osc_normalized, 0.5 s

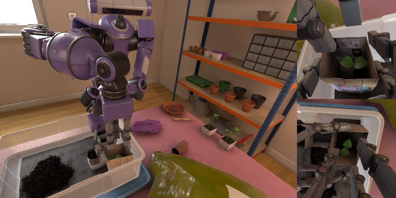R 703 -254 194, 0 1 -100, 99 -16 0, 27. L 695 -260 122, 86 10 -50, 7 -100 -6, 84. Camera 1076 -383 569, -73 47 -49, 52 85 6

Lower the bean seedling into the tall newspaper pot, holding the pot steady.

[0.019, -0.100, 0.082, 0.020, -0.043, 0.003, 0.58, 0.000, 0.000, 0.000, 0.000, 0.000, 0.000, -0.62]
